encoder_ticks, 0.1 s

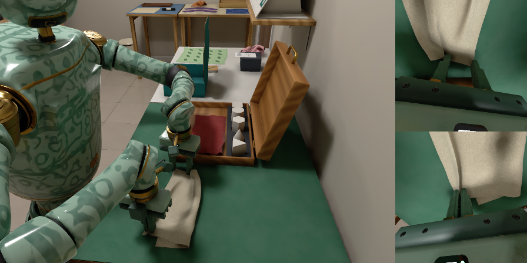R joints 86 61 -85 131 109 -106 25, 407 -241 794, 1 -1 -100, 98 -21 1, 2. L joints 85 8 -81 98 113 -122 24, 453 -27 796, 0 -1 -100, -97 25 0, 41. Torso joints 199. Base. Camera 571 -647 1360, -9 82 -56, 100 10 -1
3031,2742,1081,3539,3288,841,2337,2,3010,2142,1131,3159,3331,663,2319,41,199,0,0,2048

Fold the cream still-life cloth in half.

3027,2742,1081,3537,3282,844,2334,1,3006,2141,1131,3156,3325,665,2315,41,199,0,0,2048
